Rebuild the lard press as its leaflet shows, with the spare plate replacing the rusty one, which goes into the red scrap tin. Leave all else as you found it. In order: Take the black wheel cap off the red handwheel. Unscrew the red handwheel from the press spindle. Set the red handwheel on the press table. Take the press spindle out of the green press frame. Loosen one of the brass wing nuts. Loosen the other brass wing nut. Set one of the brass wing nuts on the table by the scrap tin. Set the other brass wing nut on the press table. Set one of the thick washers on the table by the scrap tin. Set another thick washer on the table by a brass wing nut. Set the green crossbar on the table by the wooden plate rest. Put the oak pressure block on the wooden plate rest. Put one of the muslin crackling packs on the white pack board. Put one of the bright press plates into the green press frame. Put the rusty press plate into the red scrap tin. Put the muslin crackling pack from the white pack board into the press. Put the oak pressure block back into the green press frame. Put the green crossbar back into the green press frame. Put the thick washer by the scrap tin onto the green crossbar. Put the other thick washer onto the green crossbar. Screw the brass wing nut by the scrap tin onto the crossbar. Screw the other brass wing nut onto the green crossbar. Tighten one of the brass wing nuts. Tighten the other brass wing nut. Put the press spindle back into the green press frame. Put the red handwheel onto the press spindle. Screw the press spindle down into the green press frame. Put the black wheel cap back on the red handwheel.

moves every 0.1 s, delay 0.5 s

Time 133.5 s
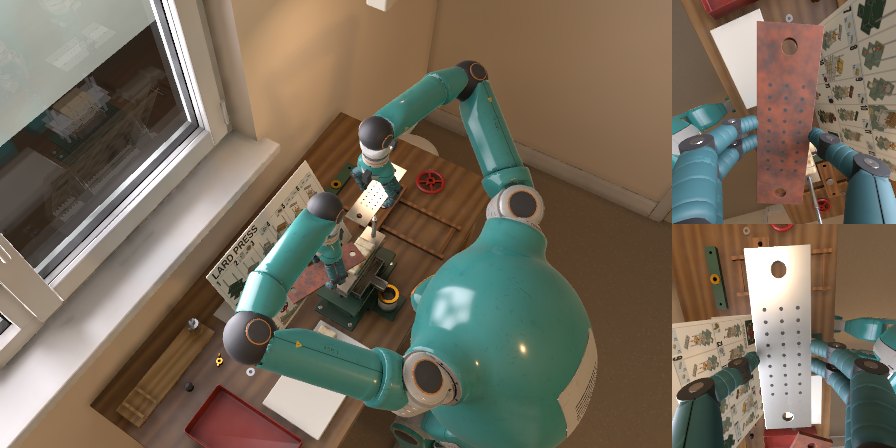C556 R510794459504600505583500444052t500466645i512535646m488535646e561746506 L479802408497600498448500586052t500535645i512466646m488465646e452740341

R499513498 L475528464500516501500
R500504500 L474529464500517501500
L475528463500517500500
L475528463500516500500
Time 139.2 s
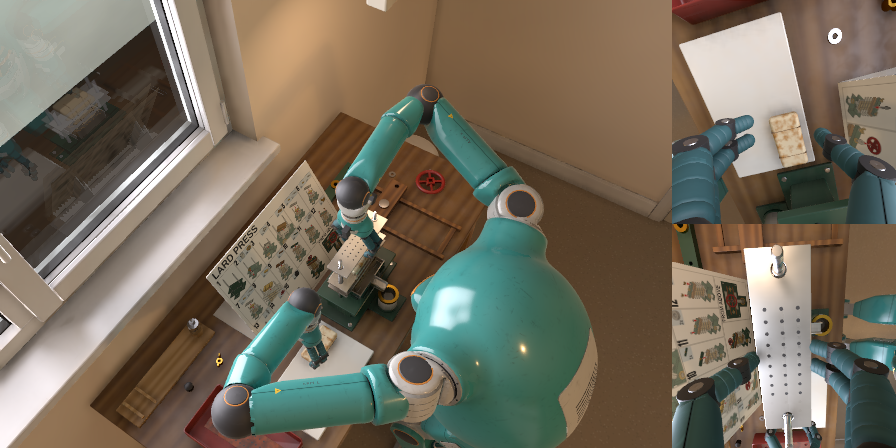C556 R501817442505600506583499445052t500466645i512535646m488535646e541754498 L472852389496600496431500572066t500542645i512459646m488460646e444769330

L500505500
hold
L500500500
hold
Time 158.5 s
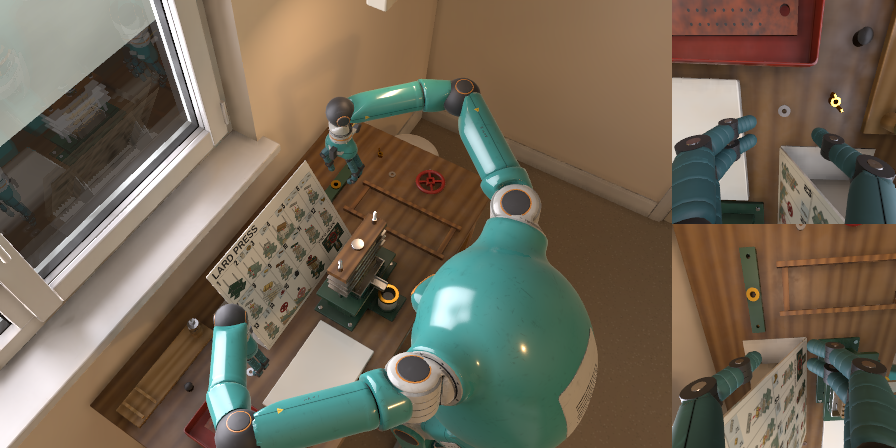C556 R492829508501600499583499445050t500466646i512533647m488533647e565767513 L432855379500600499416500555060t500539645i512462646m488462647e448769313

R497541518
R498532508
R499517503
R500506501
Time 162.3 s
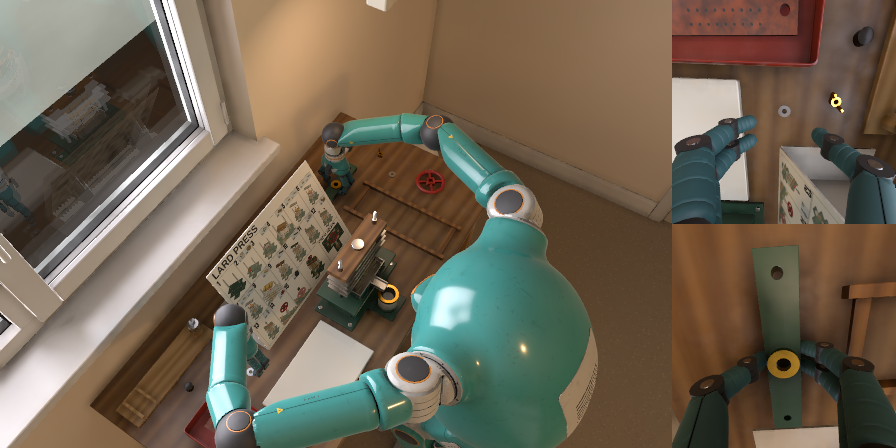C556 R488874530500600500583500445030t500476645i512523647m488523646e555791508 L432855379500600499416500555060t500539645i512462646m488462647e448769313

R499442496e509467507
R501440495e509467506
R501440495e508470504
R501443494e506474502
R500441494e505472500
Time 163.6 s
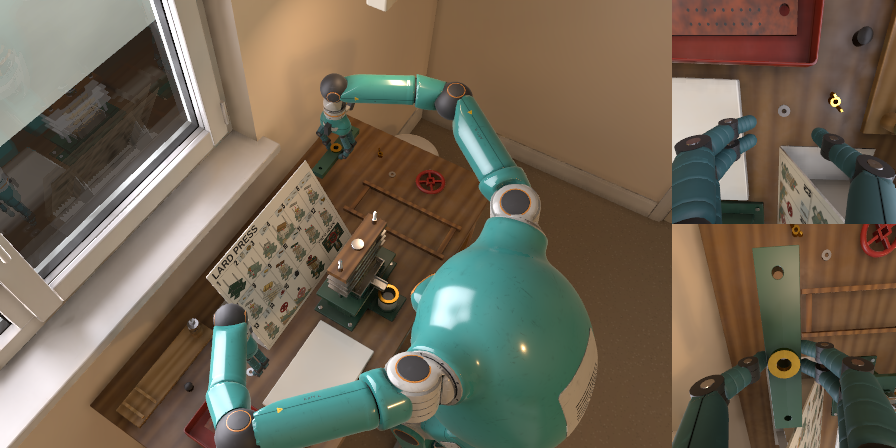C556 R489819525500600500583500445029t500476645i512523647m488523646e561763511 L432855380500600499416500555060t500539645i512462646m488462647e448769313

R506491464
R507492454
R508492448
R509492446e504491498
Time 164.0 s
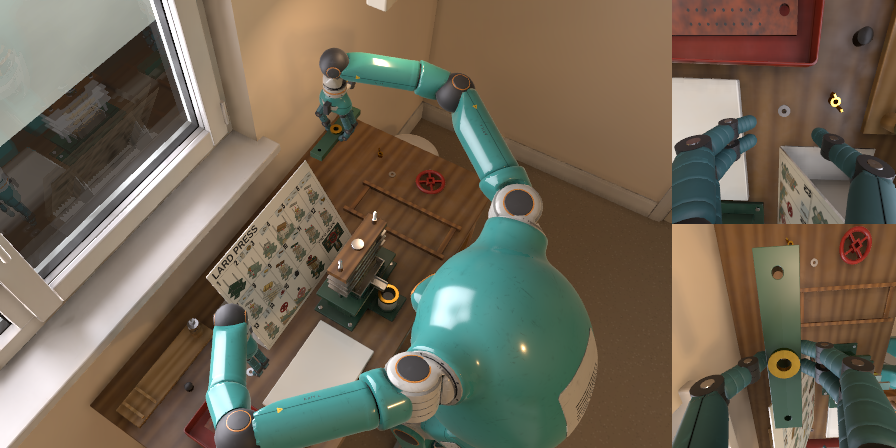C556 R489801522500600499583499445029t500476645i512523647m488523646e561756510 L432855379500600499416500555060t500539645i512462646m488462647e448769313

R509492446e501490497
R509491446e496492496
R508491445e490492494
R508492446e488492493
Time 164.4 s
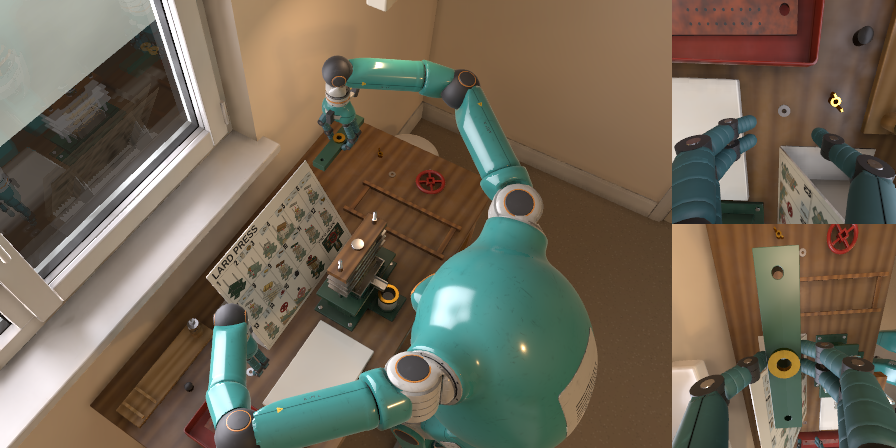C556 R491798508500600499583500445029t500476645i512523647m488523646e564755510 L432855380500600499416500555060t500539645i512462646m488462647e448769313

R509492445e485488490
R509493445500501500500
R508493446
R508501451
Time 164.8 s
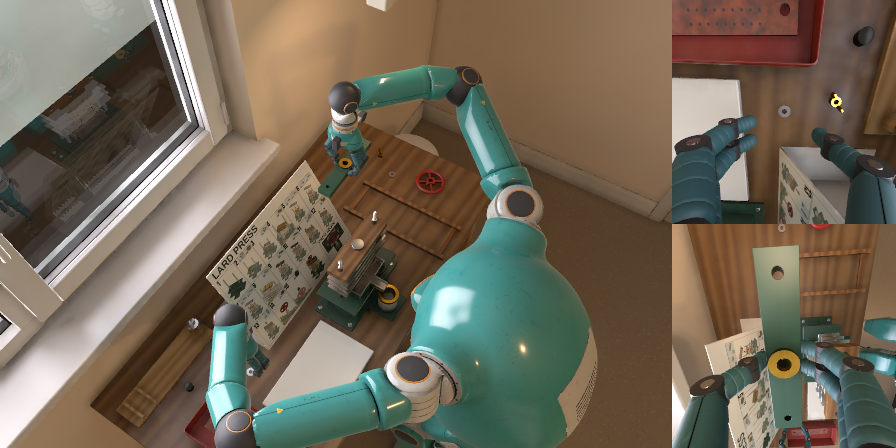C556 R495795482500600499583500445029t500476645i512523647m488523646e562750508 L432855379500600499416500555060t500539645i512462646m488462647e448769313

R507505458
R504512474
R502516489
R501511497499500500500
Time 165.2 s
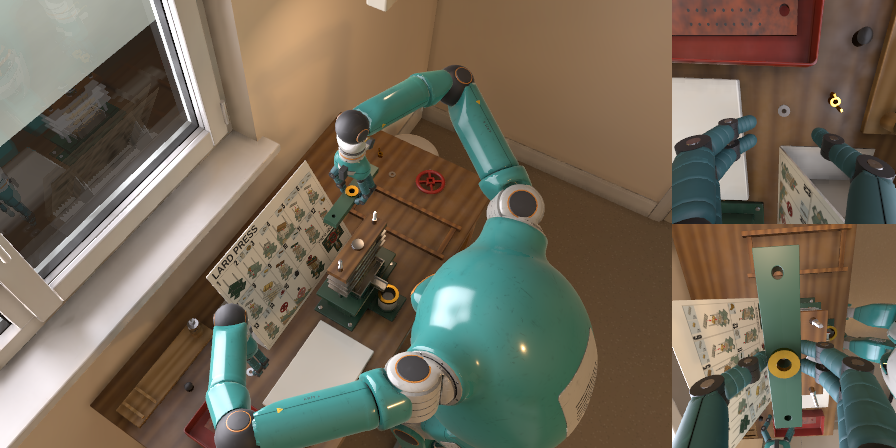C556 R499793458500600500583500444029t500476645i512523647m488523646e555746503 L432855380500600499416500555060t500539645i512462646m488462647e448769313

hold
hold
hold
R500504501499500499500
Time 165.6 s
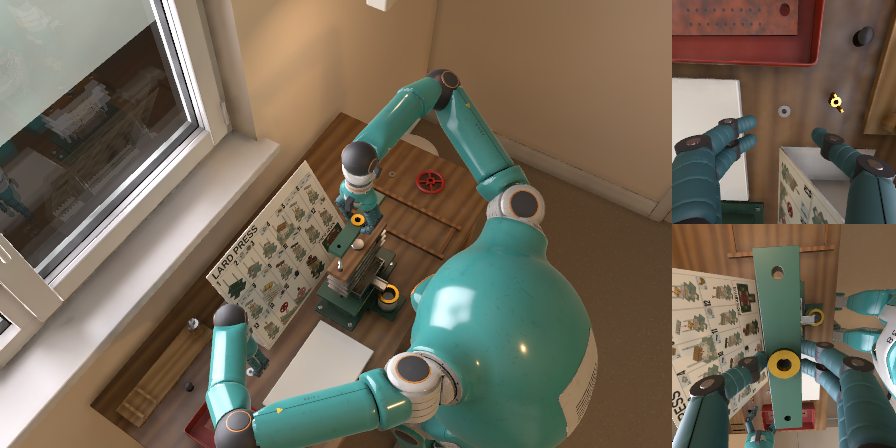C556 R501796443500600500583500444029t500476645i512523647m488523646e549745500 L432855379500600499416500555060t500539645i512462646m488462647e448769313

R500510501499500498500
R500511501
R501508500
R501506500
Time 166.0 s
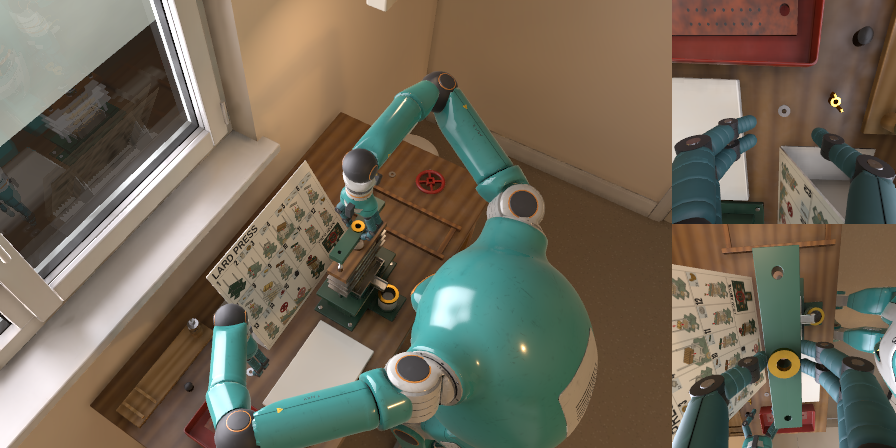C556 R501800442500600499583499444029t500476645i512523647m488523646e548747500 L432855379500600499416500555060t500539645i512462646m488462647e448769313

R500505500
hold
hold
hold
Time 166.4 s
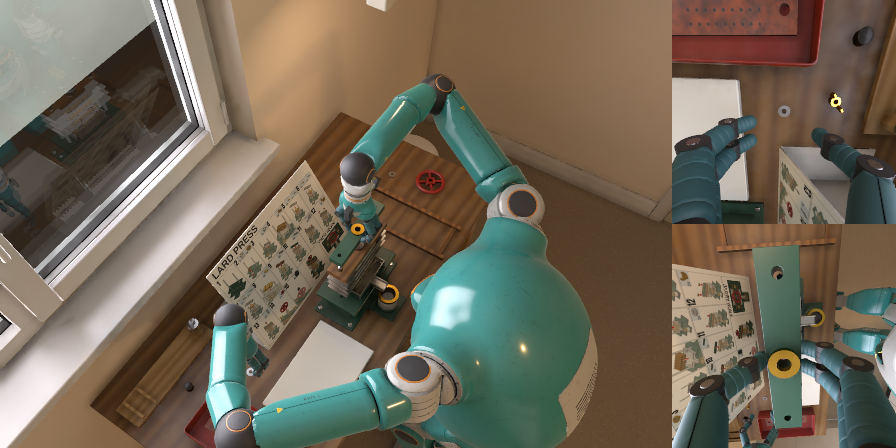C556 R501805443502600498583497444029t500476645i512523647m488523646e547750501 L432855380500600499416500555060t500539645i512462646m488462647e448769313

R500503500
R500510500
R500513500
R500513500t500525489i500479492m500479493
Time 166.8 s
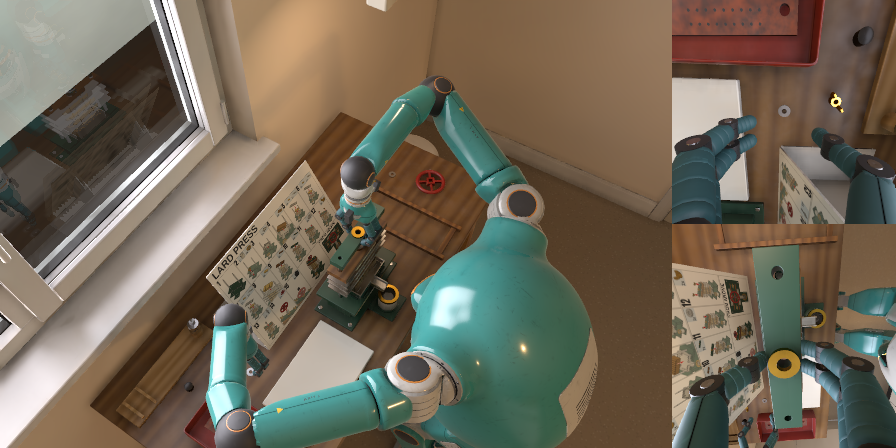C556 R501807443502600498583497444029t500476645i512523647m488523646e547751501 L432855379500600499416500555060t500539645i512462646m488462647e448769313

R500508499t500509497i500492498m500493498e500499500
R500500500t500499500i500501500m500501500e501497500
Rt500498500i500502500m500502500
R500498500t500497500i500503500m500503500
R500489500t500496500i500504500m500504500
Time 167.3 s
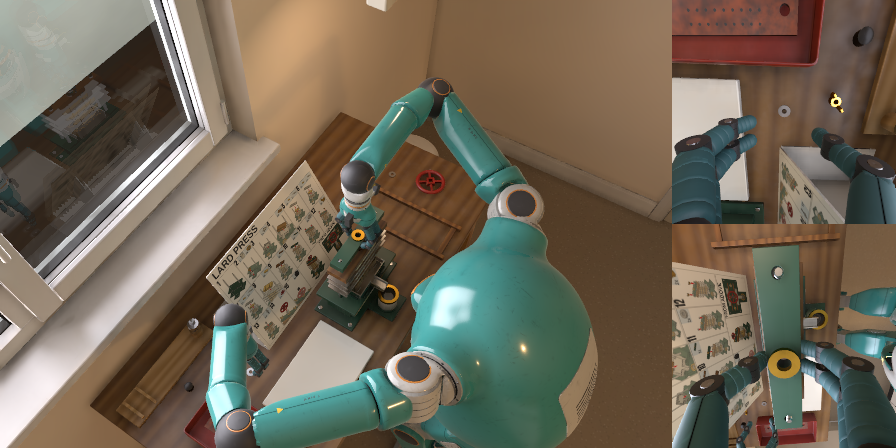C556 R501812443502600498583497444029t500476645i512523647m488523647e547754502 L432855379500600499416500555060t500539645i512462646m488462647e448769313

R500481500t500494500i500506500m500505500
R500477500t500496500
R500479500
R500487500
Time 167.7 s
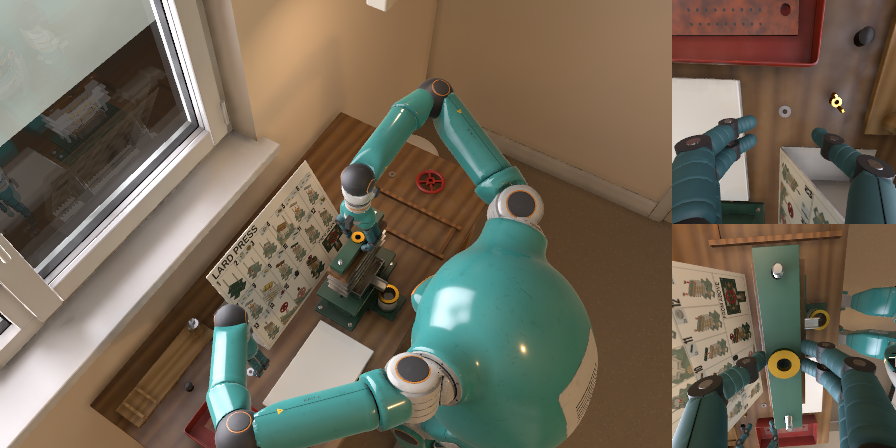C556 R501813443502600498583498444034t500474645i512525647m488525647e547753502 L432855379500600499416500555060t500539645i512462646m488462647e448769313

hold
hold
hold
Lt500502501i500498501m500498501
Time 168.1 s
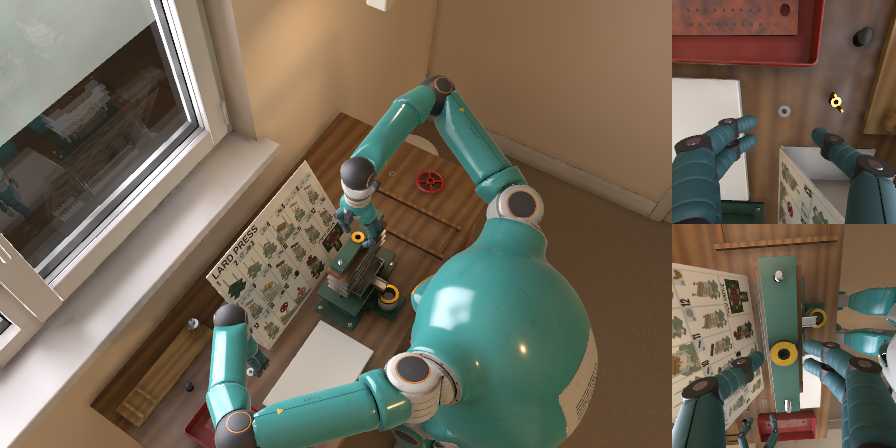C556 R501805443501600498583498444045t500468645i512531647m488530647e548749501 L432855379500600499416500555060t500539645i512462646m488462647e448769313

Lt500511503i500489502m500489502
Lt500520503i500477502m500477502
Lt500528500i500470500m500470500
Lt500524498i500476498m500476498
Lt500516497i500485497m500486497
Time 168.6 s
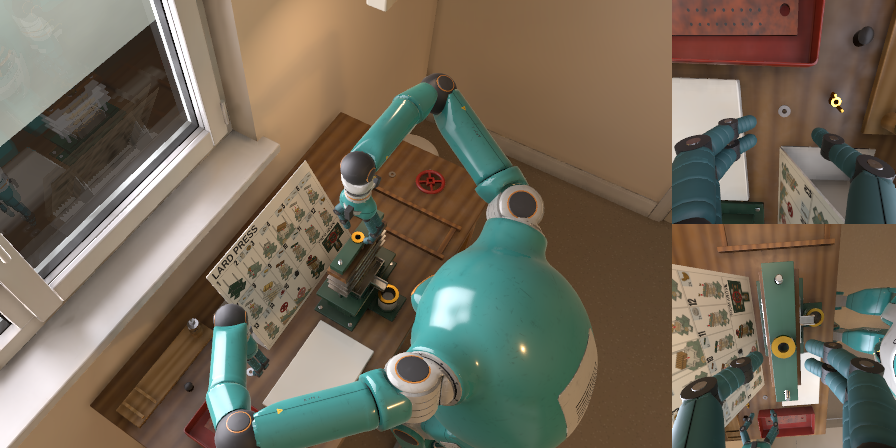C556 R501803443502600498583497444045t500468645i512531647m488531647e548749501 L432855379500600499416500555061t500540646i512462647m488461647e448769313

hold
hold
Li500499500m500499500
Rt500497501i500502500m500502500
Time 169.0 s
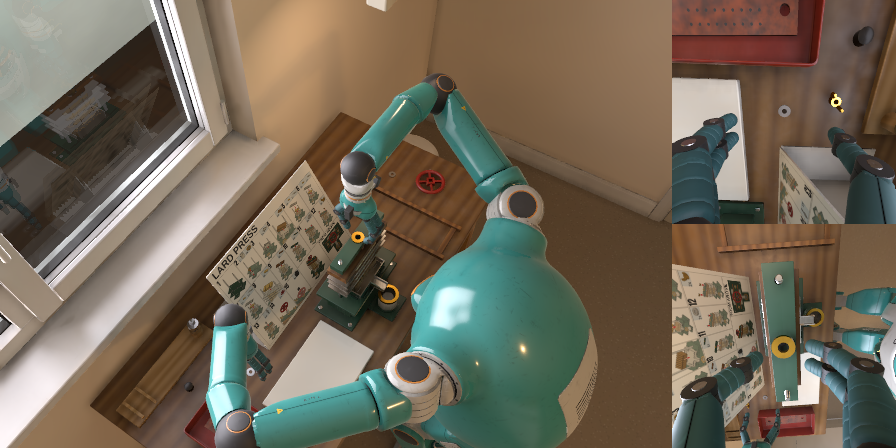C556 R501803443502600498583497444045t500468645i512531647m488531647e548749501 L432855379500600499416500555119t500568647i512432648m488432648e448769313

Rt500487504i500512503m500513503
Rt500475504i500527503m500527503
Rt500466500i500535500m500533500
Rt500470497i500530497m500530497
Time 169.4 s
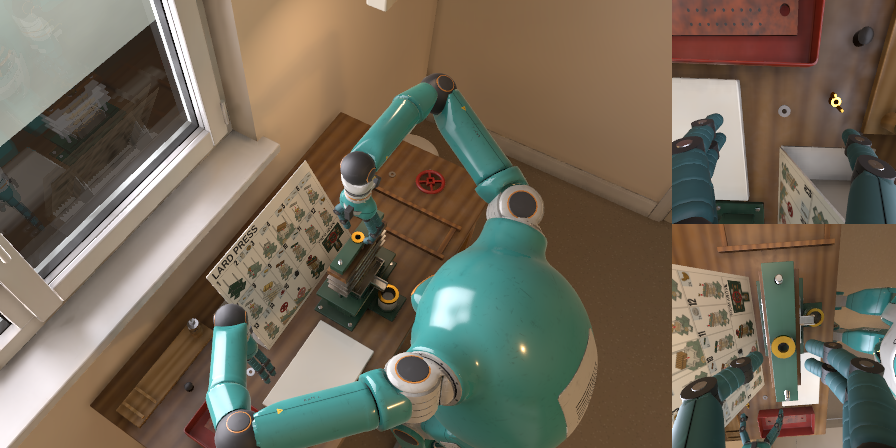C556 R501803443502600498583497444045t500468645i512531647m488531647e548749501 L432855379500600499416500555126t500575646i512426646m488427646e448769313

Rt500481496i500518496m500519496
hold
hold
hold
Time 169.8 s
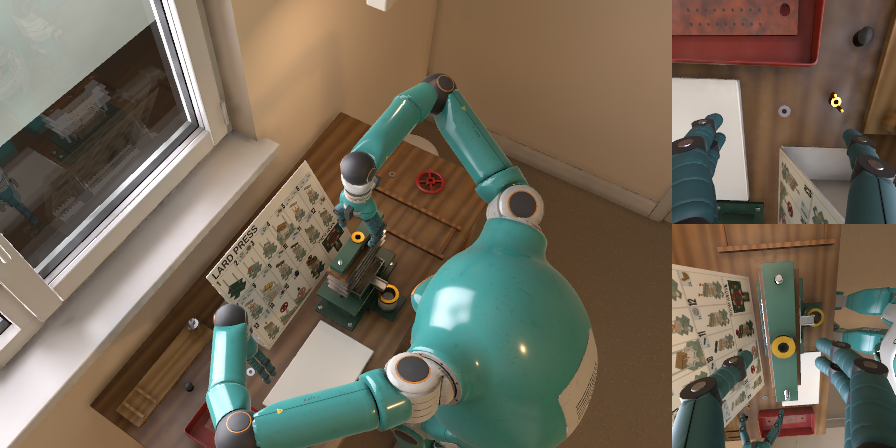C556 R501803443502600498583497444094t500444649i512556650m488555650e548749501 L432855379500600499416500555126t500575645i512426647m488426647e448769313

R503496509t500511500i500492500m500491500 L500511500t500491500i500509500m500508500
R506492520t500512500i500488500m500487500 L500522500t500488500i500512500m500512500
R510492533t500511500i500489500m500488500 L500530500t500489500i500511500m500511500
R514494543500499500500t500507500i500489500m500489500 L500532500t500492499i500511499m500510499
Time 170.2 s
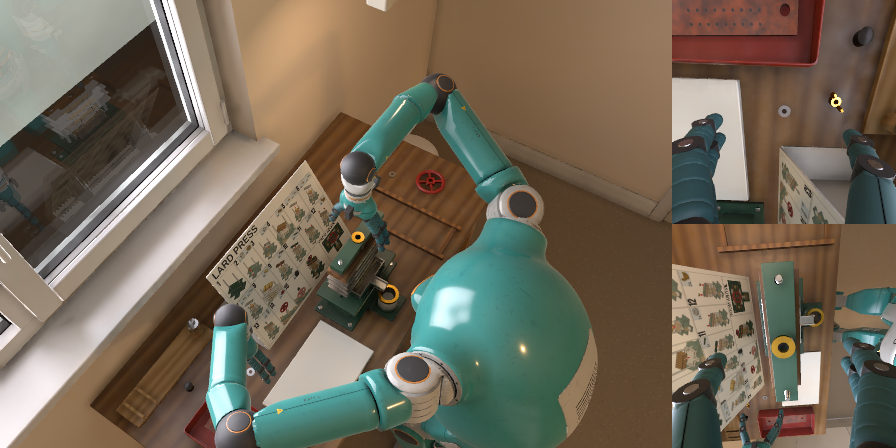C556 R501803443502600498583498444126t500426646i512573647m488573646e548749501 L432855379500600499416500555126t500575645i512426647m488426647e448769313

R516499549t500506500i500489500m500488500e543502518 L501529500t500493500i500511500m500511500
R516504550t500505500i500489500m500488500 L500522500t500494500i500511500m500511500
R515511548t500506500i500489500m500488499 L500512500t500494500i500512500m500512500
R514519546t500507499i500489496m500488493 Lt500493500i500512496m500511497
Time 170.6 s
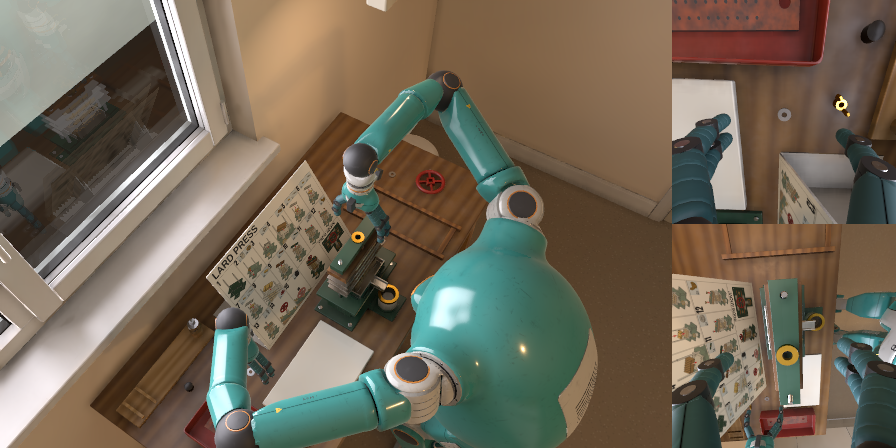C556 R504800451501600498583498444107t500437646i512562647m488561647e555749505 L432863379500600499416500555110t500564646i512437647m488437647e447773315

R513524544t500508499i500489492m500488488 Lt500492500i500512492m500511492
R513529542501500500500t500508500i500487486m500488486 Lt500492500i500513485m500513486
R513532540t500509496i500488487m500489490 Lt500492497i500511488m500512487
R512533539t500509492i500489492m500489495 Lt500491493i500510492m500511491
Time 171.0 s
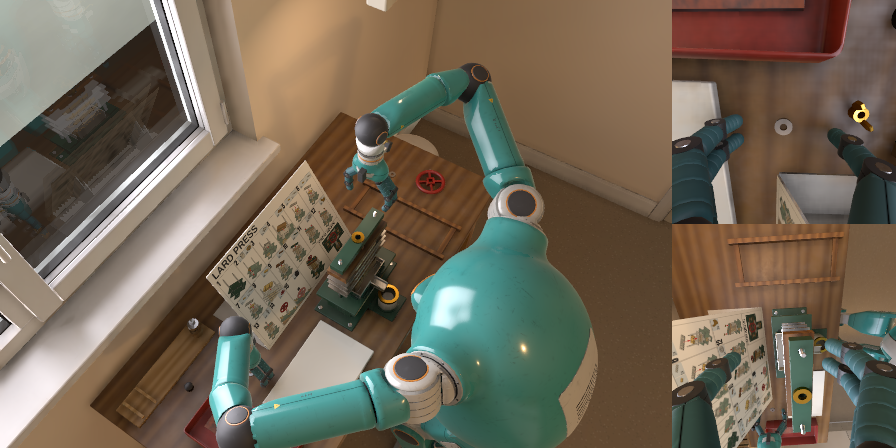C556 R511802472501600498583498445087t500444646i512550647m488547646e573752512 L432873379500600499416501555089t500556646i512451647m488450647e446778317

R512534538t500509489i500490497m500490499 Lt500491490i500510498m500510497
R512534538t500512487i500494499m500495499 Lt500487486i500506499m500506499
R512534538t500510492i500494500m500495500 Lt500489490i500505500m500505500
R512533538t500508496i500495500e514506500 Lt500492494i500504500m500505500
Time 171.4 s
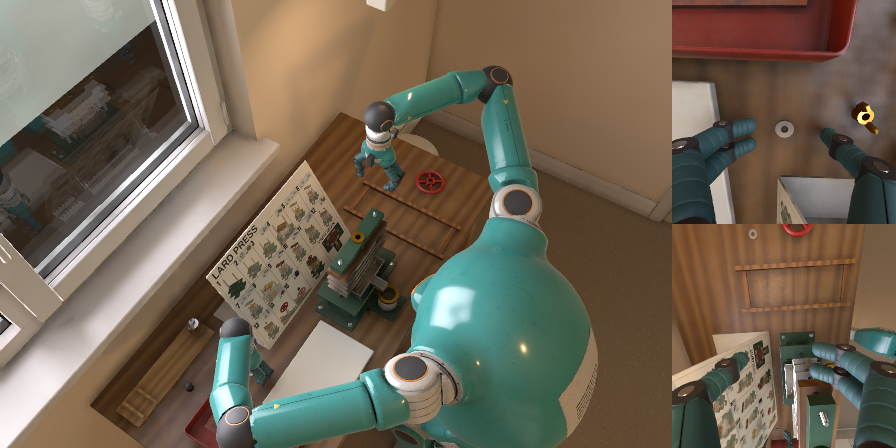C556 R517814491501600498583498445060t500455645i512532634m488531632e586757515 L432873379500600499416500555062t500546645i512468633m488467634e446778317

R512534538501500501500t500506499e511505500 Lt500495499m500504500
R512534539t500505500 Lt500495500
R512534539t500504500 Lt500493500
R512535538t500506498i500497499m500497499 Lt500494499i500502499m500502499
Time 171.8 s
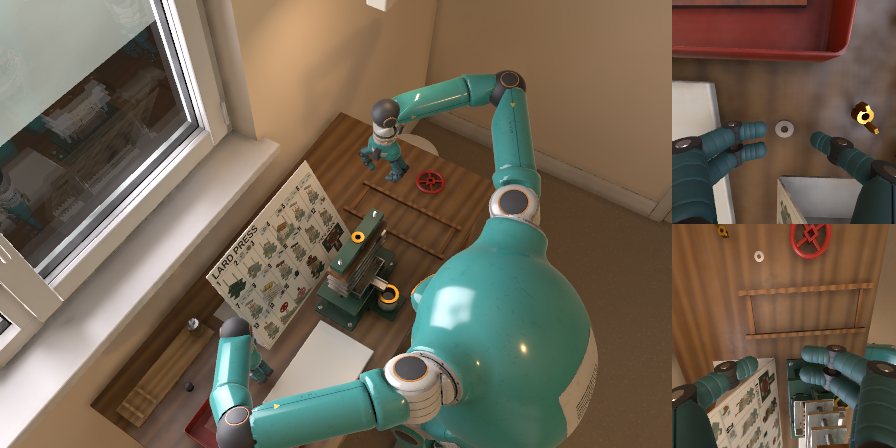C556 R522829508502600499583498445037t500469631i512524631m488522630e594762516 L432873379500600500416500555038t500531631i512476631m488476631e446778317

R511535537500499501500t500503500i500500499m500500499 Lt500497500i500501500m500499500
R511536536t500503499i500498499m500497499 Lt500498499i500503499m500503499
R509538530t500500501i500501500m500501500 Lt500500501i500499500m500499500
R507539523 Li500499500
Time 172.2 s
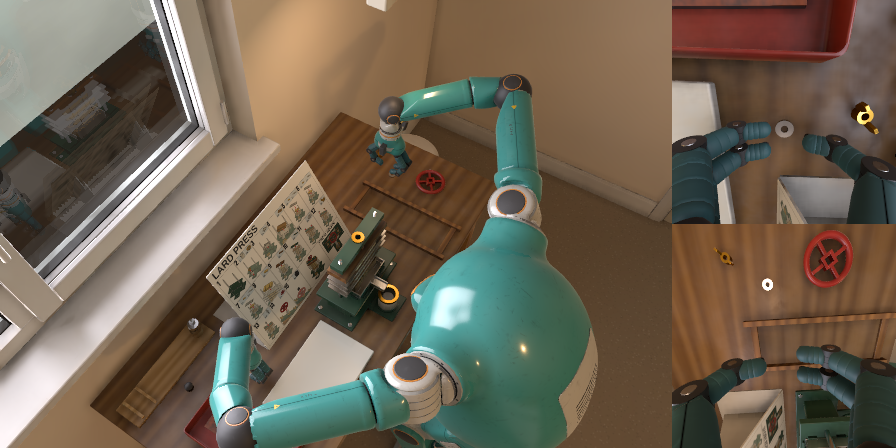C556 R527844525501600499583499445027t500475630i512520631m488520631e598765516 L432873379500600499416500555028t500524629i512480631m488480631e446778317

R504535513m500502501
R501528504
R500517500e496505500
Re498499500
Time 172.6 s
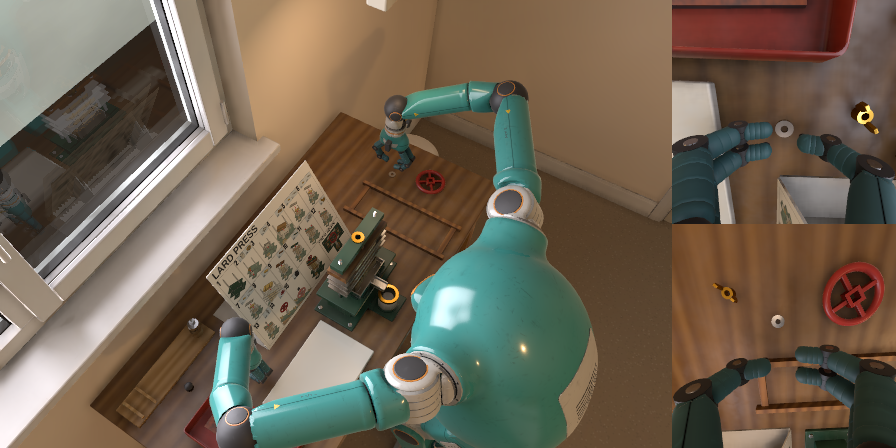C556 R532860540500600499584499446022t500479629i512518630m488518630e596772517 L432873379500600499416500555023t500521629i512481630m488481630e446778317

hold
hold
R500507499 L499506500
R500513499 L499511500501501500500
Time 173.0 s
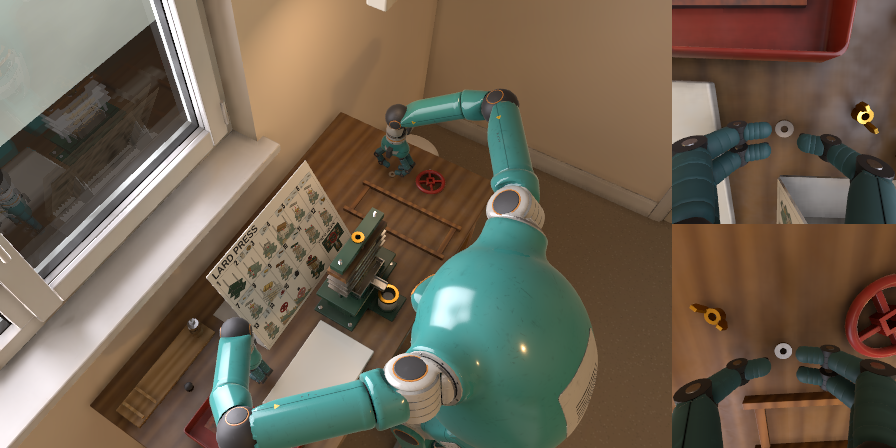C556 R533872543500600499584499446024t500479630i512519630m488520631e593778517 L432873379500600499416500555025t500521630i512480630m488480630e446778317

R500513500 L500512500
R500509501 L500510499
R500507500 L500507500
R500506499 L500506500
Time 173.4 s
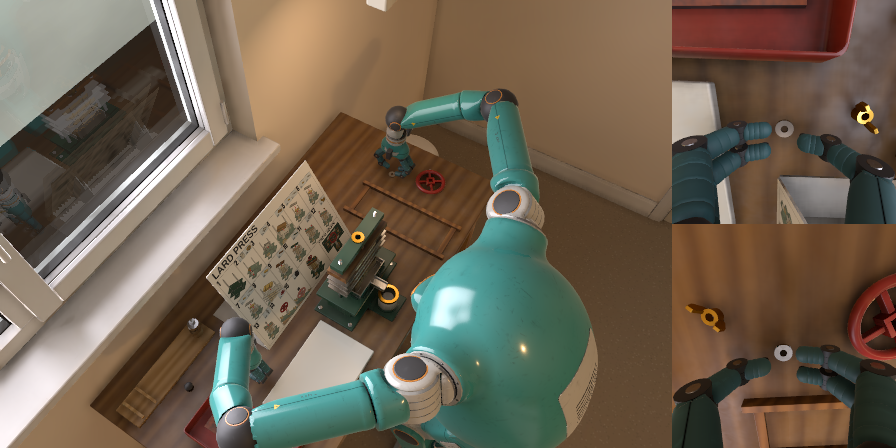C556 R533873543500600500584500446024t500479630i512519630m488520631e592778517 L432874379500600500416500555025t500521630i512480630m488480630e446779317

R500504500
hold
hold
Rt500504500i500496500m500496500 Lt500496500i500504500m500504500
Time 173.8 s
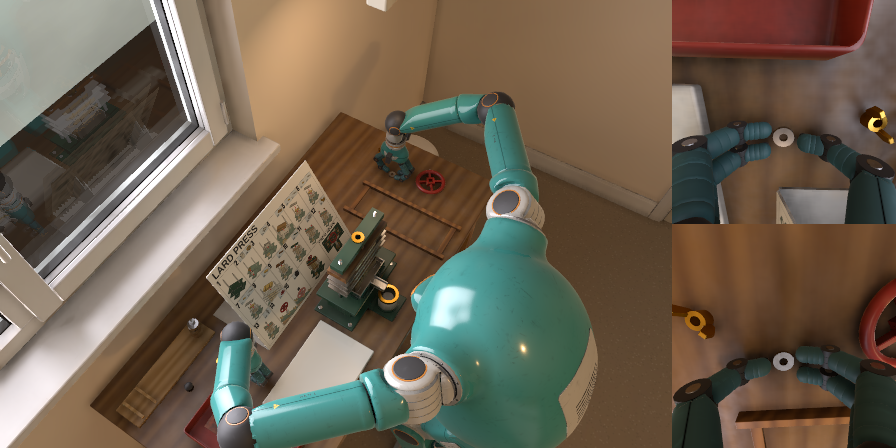C556 R533878543500600500584500446024t500479630i512519630m488520631e591781517 L432878379500600500417500556025t500521630i512480630m488480630e446781318

Rt500505500m500495500 Lt500495500
Ri500496500 Li500504500m500504500
Rt500503501i500496501m500496501 Li500504501m500504501
Rt500502501i500496501m500496501 Lt500498501i500504501m500504501
Rt500498500i500496500m500501500 Lt500498501i500504501m500504501
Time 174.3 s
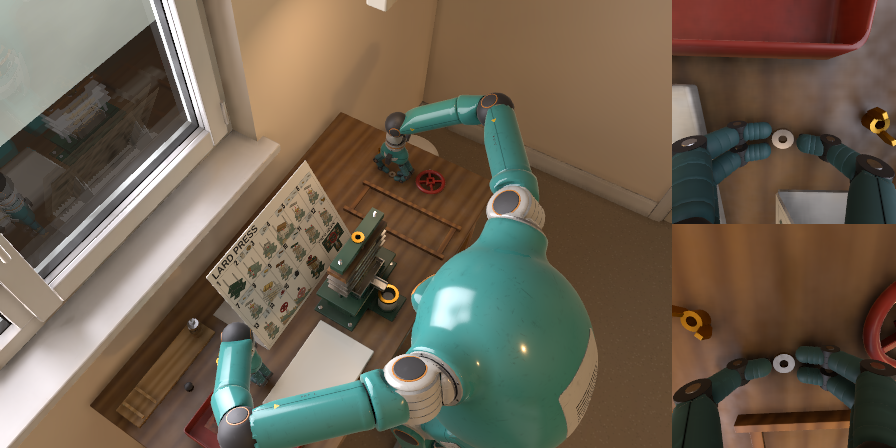C556 R533878543500600500584500446023t500479629i512519630m488520630e591781517 L432878380500600501417499556024t500521629i512480630m488480630e446781318

Ri500498500m500501500 Lt500501500i500500501m500500501
Rt500501499i500499499m500498499 Lt500499499i500501499m500501499
Rt500504499i500497499m500496499 Lt500497497i500503498m500503498
Rt500506498i500496498m500495498 Lt500495497i500504498m500504498
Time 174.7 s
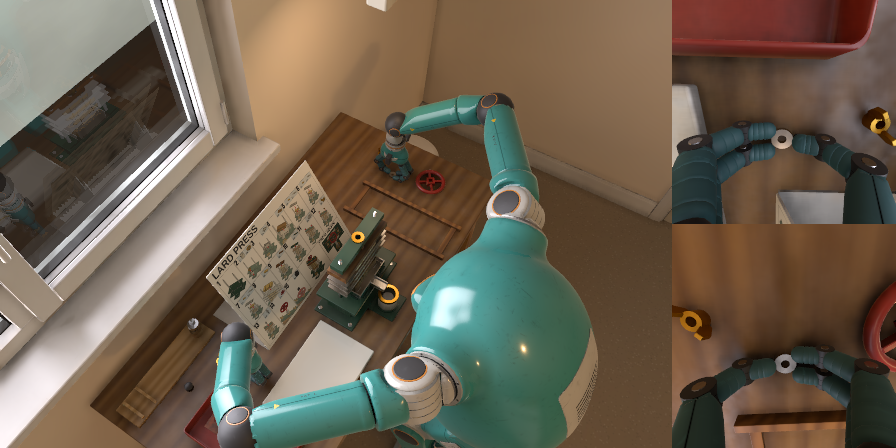C556 R533878543500600500584500446013t500484629i512514631m488515631e591781517 L432878379500600501417500556015t500516629i512485630m488485630e446781318

hold
Li500505498m500505498
R500501500m500494498
R500498500 L499499500
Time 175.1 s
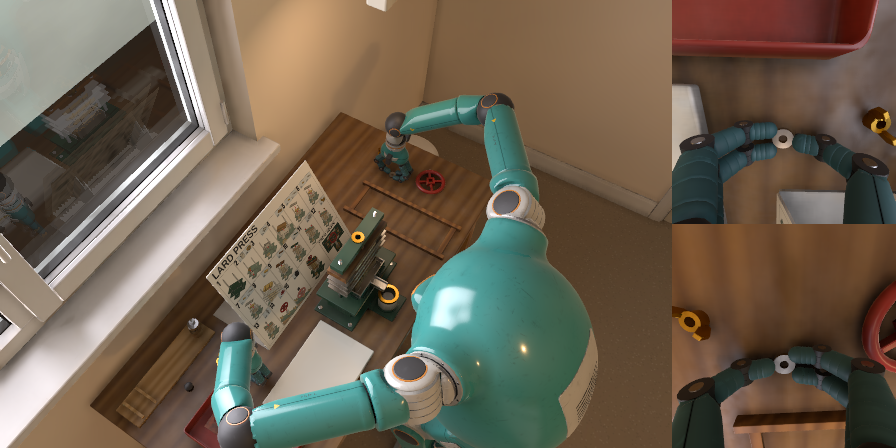C556 R533878543500600500584500446013t500483629i512512630m488515630e591781517 L432878379500600500417500556014t500516629i512485630m488486630e446781318

R500495500 L499495500
R499491500 L500492500
R499487499 L501488500
R498478493 L505478504
R497468486 L511467509e500481500
R494463476 L519460514
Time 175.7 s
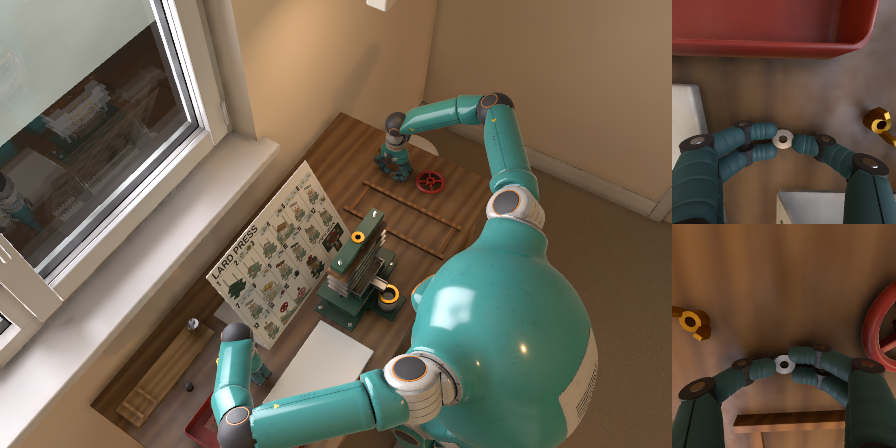C556 R533878543500600500584500446013t500484629i512512630m488515631e591780517 L432878379500600500417500556014t500516629i512486630m488486630e446781318

R492463468 L525459518
R491463463 L528459521
R491465462 L529461522
R491465461 L530461523
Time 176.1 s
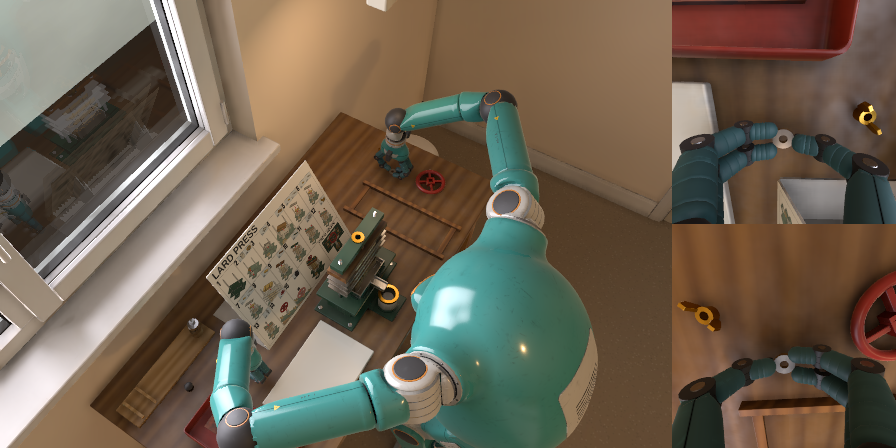C556 R533872542500600500584500446013t500484629i512512630m488515631e593777517 L433872380500600500417500556014t500516629i512486630m488486630e446778316

R491466462 L529461523
R490466462e496486498 L530461523500499499500e499482519
R490466462 L530461522e500481522
R491466462 L530461522e501480524
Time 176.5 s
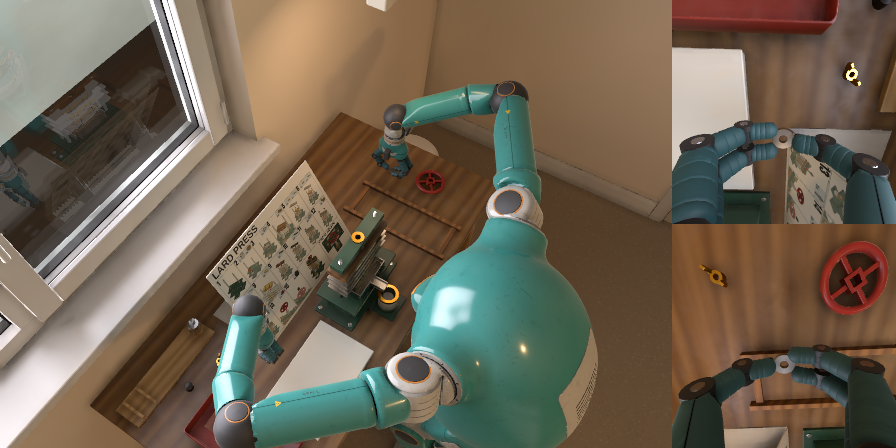C556 R530856529500600500584500445013t500484629i512512630m488515631e597769517 L442855387500600501417499556014t500516629i512486630m488486630e446770318

R491466461 L530461523
R491465461 L530460523
R491466462 L530461523
R490466462500501500500 L530461523
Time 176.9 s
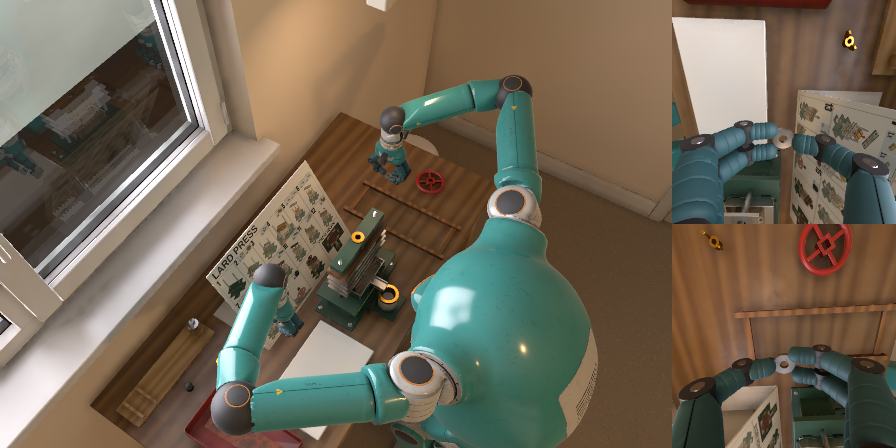C556 R525839510500600500584500445013t500484629i512512630m488515631e596762516 L457835399500600501416499555014t500516629i512486630m488486630e446761328

R490466462 L530463523
R490465461 L531463524
R491466462 L531467523
R491467463e472483492 L526479519e512484525
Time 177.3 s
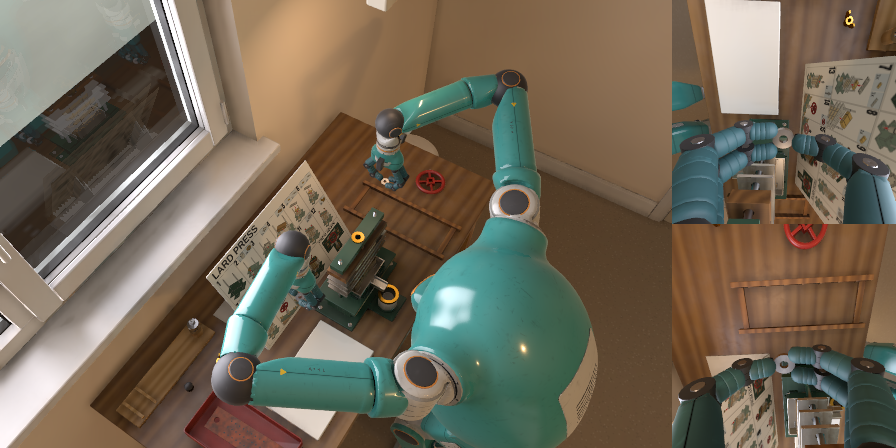C556 R521824493500600500584500445013t500484629i512512630m488515631e590758515 L470818408500600501416500555014t500516629i512486630m488486630e447753340

R491470465 L520492515
R492480470 L512507509
R494494479 L505518504
R497508489 L501515501
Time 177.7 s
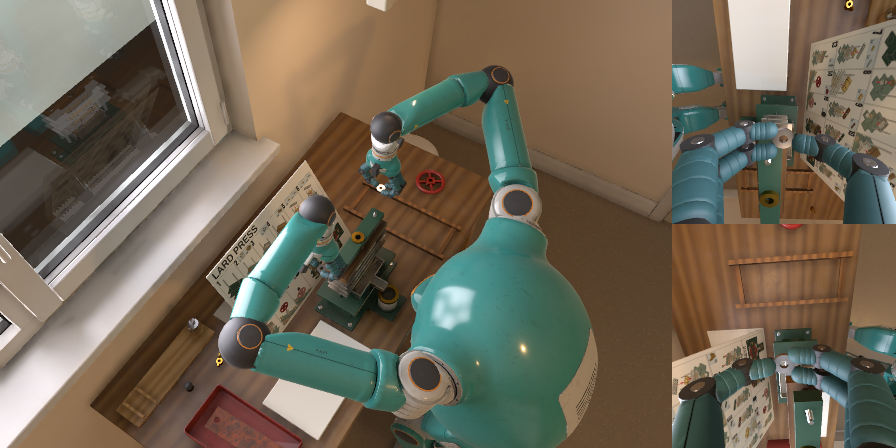C556 R517808476500600500583500445013t500483629i512512630m488515631e579754513 L483802419500600501416500555014t500516629i512486630m488486630e452744354

R499517495t500506497i500497499
R500513498
R500505500
R500501500
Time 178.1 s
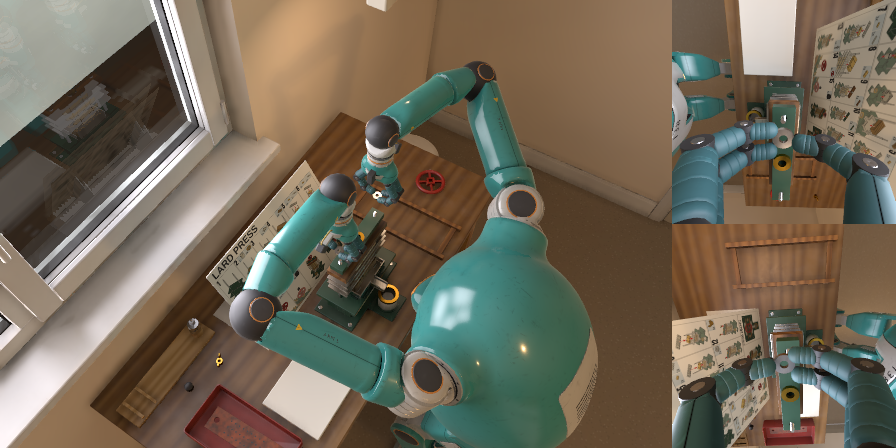C556 R513798462500600499583500445013t500483629i512512630m488515631e569748510 L491801424500600500416500555014t500516629i512486630m488486630e454743360

hold
hold
hold
R500507501499500500500 L500508501
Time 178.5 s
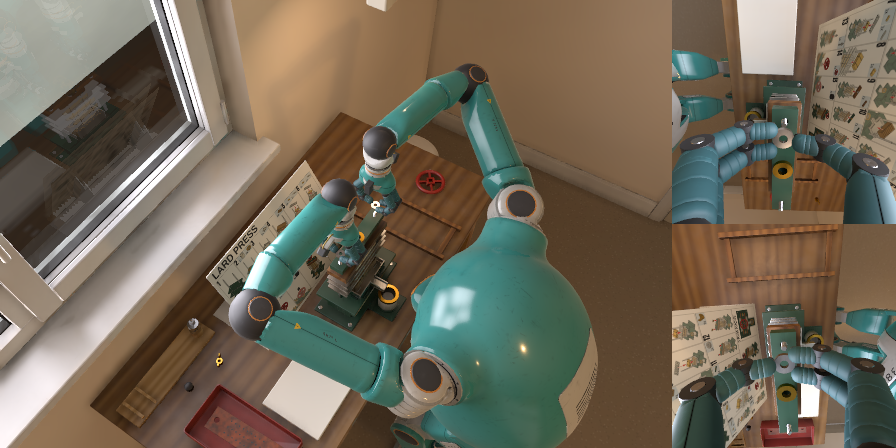C556 R513802460500600499583500445013t500484629i512512630m488515631e567750510 L491803424501600501416500555014t500516629i512486630m488486630e453744360

R501515502 L500516501
R501515502499500500500 L500516501
R500511501 L500511500501500501500
R500509500 L500509499
R500508499 L500508500500500500500
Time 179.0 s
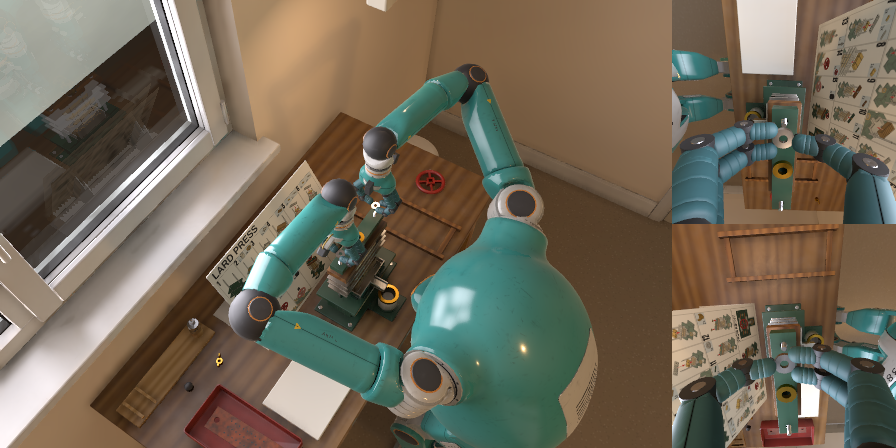C556 R513803460500600499583500445012t500484629i512512630m488515631e568751510 L491803424501600501416500555014t500516629i512486630m488486630e453745360

R500505500
L500501500
R500500500
hold
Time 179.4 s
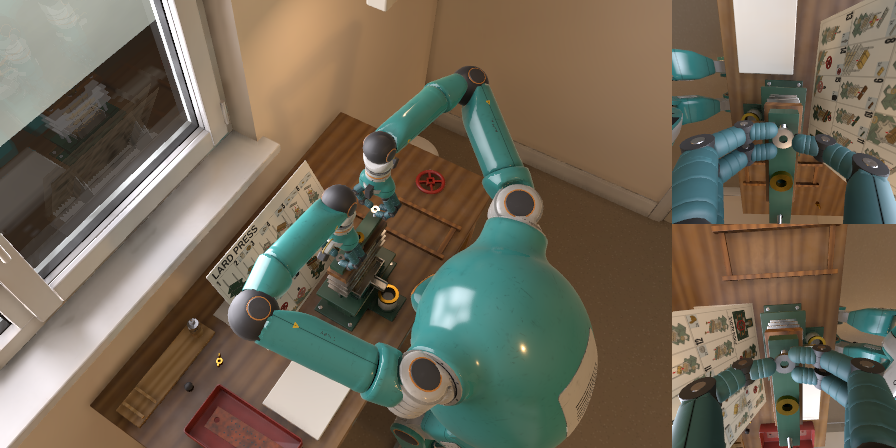C556 R513809460500600498583499445012t500484629i512512630m488515631e568754511 L491809425500600501416499555014t500516629i512486630m488486630e452747361

R500501500 L500501500
R500505500 L500506500
R500509500t500504498i500498499m500495497 L500510500t500497499i500504498m500504498
R500507500t500501499i500499500m500498499 Lt500499500i500501500m500501500
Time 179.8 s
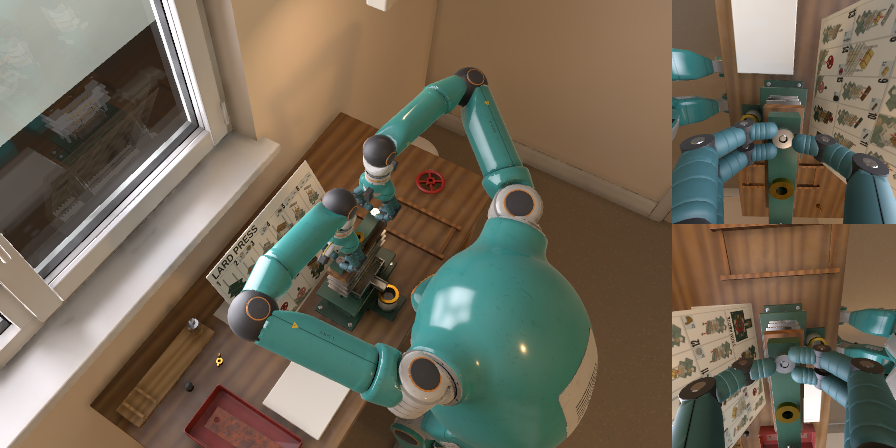C556 R513811460500600498583499445012t500484629i512512630m488515631e568754511 L491811425500600501416500555014t500516629i512486630m488486630e452748361

R500502500t500499500i500501500m500501500 Lt500501500i500499500m500499500
R500500500t500498500i500502500m500502500 Lt500502500i500497500m500497500
R500498500t500496500i500504500m500504500 L500498500t500504500i500496500m500496500
R500489500t500495500i500505500m500505500 L500490500t500504500i500495500m500495500
R500480500t500497500i500506500e503487497 L500480500
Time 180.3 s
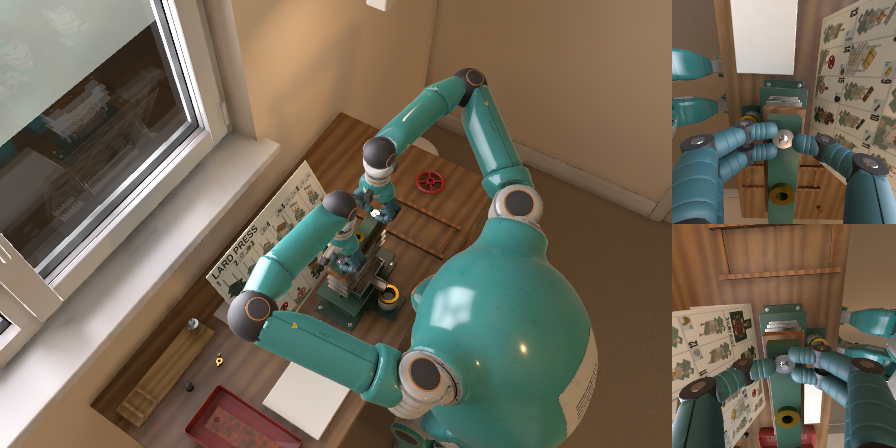C556 R513813460500600498583499445013t500484629i512512630m488515631e568755512 L491813425500600501416500555014t500516629i512486630m488486630e452749361

R500477500 L500477500i500498500
R500480500 L500479500
R500488500 L500488500t500500501m500499501
hold
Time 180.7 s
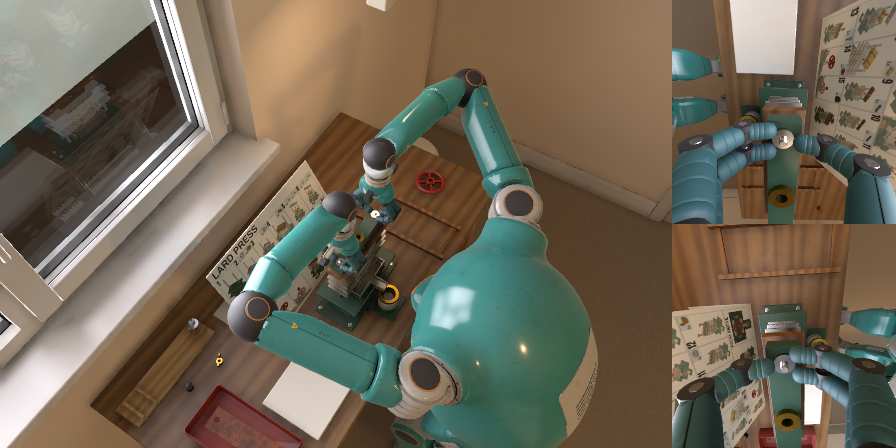C556 R513812460500600498583499445018t500481629i512515630m488517631e568755512 L491813425500600501416500555019t500519629i512483630m488483630e452749361

hold
hold
hold
hold
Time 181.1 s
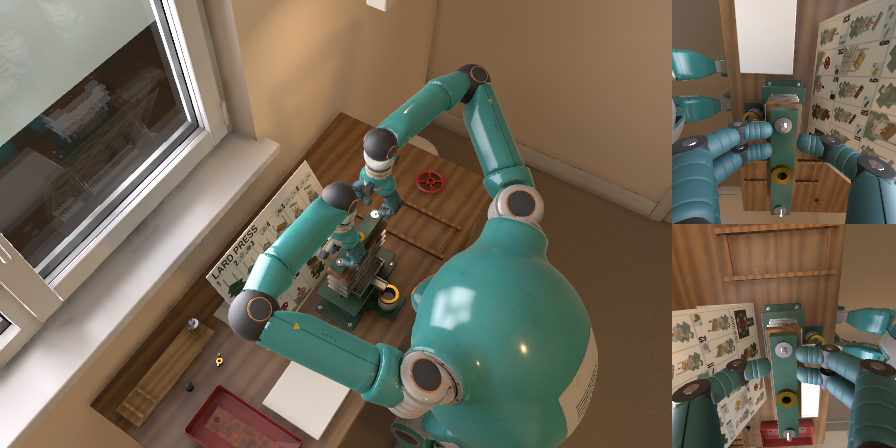C556 R513803460500600498583499445024t500479629i512520630m488520631e569750510 L491804424500600501416499555023t500521629i512481630m488481630e453745360

R500501501
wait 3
Lt500502502i500497503m500498502
Lt500513511i500486511m500487510
Lt500530517i500467518m500467517
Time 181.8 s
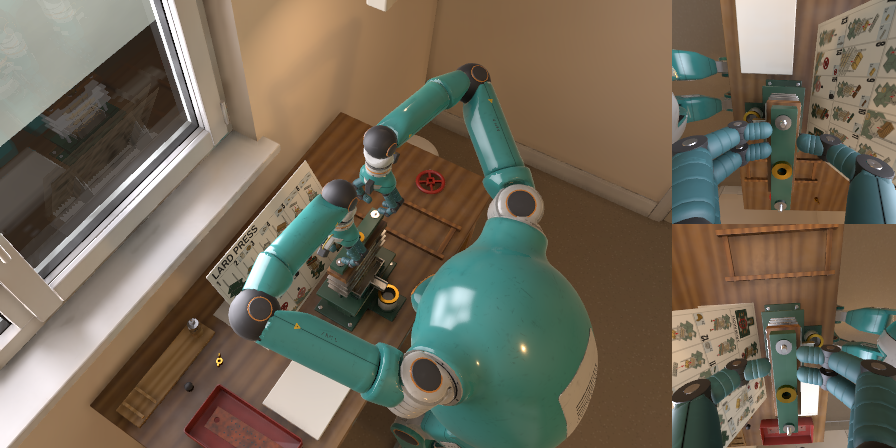C556 R513803460500600498583499445024t500479629i512520630m488520631e569750510 L491804425500600501416500555024t500521630i512481630m488480631e453745360

Lt500546513i500459514m500458514
Li500464506m500464506
Lt500525498i500478499m500478499
Lt500511498i500488498m500488498
hold
Li500497499m500497499
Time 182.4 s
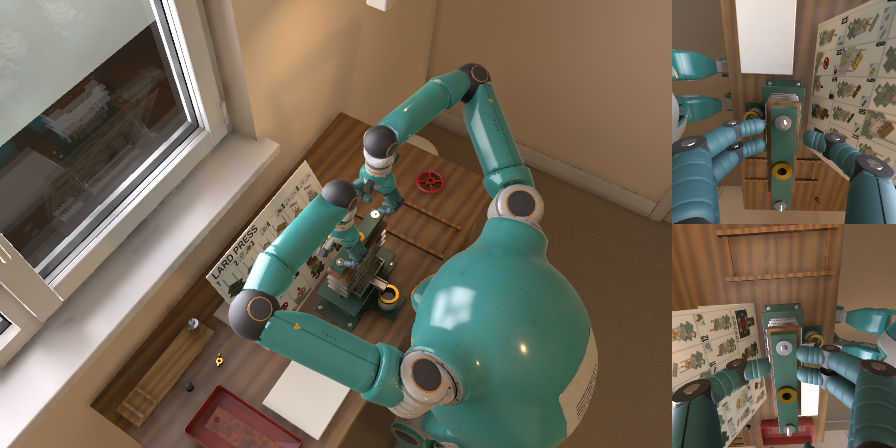C556 R513803460500600498583499445024t500479629i512520630m488520631e569750510 L491804425500600501416500555067t500542645i512458646m488458646e453745360

hold
Rt500498503i500502502m500502502
Rt500487512i500513511m500513511
Rt500468518i500533517m500533517
